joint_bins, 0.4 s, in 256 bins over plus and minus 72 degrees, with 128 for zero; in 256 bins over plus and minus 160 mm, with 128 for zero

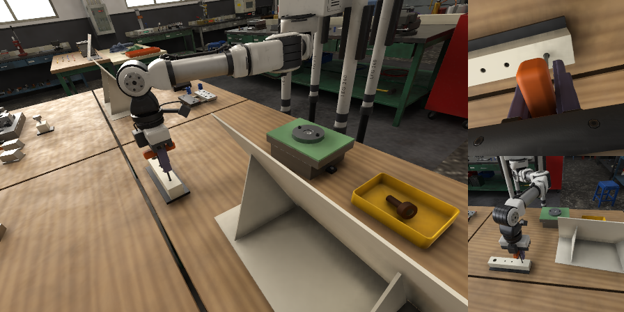R joints -35 98 94 59 -98 -91 -16, 899 70 97, 1 1 -100, 13 99 1, 17. Torso joints 628. Base. Camera 1045 574 429, -49 -66 -56, -75 65 -11

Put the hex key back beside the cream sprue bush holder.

128 126 128 129 130 130 127 0 128 128 128 128
